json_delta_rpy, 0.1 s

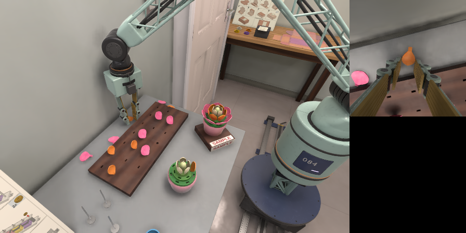R 432 -812 25, 0 0 -100, -93 37 1, 33. Camera 907 -343 636, -65 -33 -68, -48 88 3

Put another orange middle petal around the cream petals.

{"arm": {"position": {"x": 0.0, "y": 0.0, "z": 7.5}, "grip": 0.18}}
